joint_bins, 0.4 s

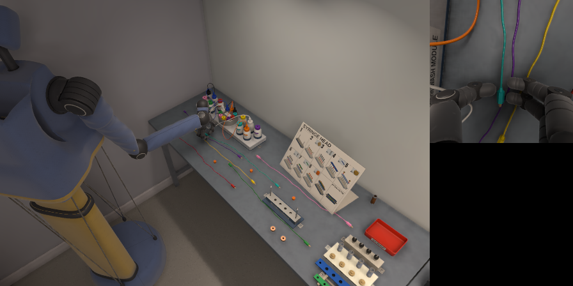R joints 19 -3 50 89 -60 -109 -143, 645 -545 5, 0 0 -100, -90 44 0, 18, tips 0 -21 159, 15 19 160, -15 20 160. Torso joints 926. Base. Camera -764 -1083 1402, 67 24 -70, 23 -97 -10

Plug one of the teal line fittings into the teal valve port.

128 128 128 128 128 128 128 18 128 132 128 128 124 128 128 125 128 128 128 128 128
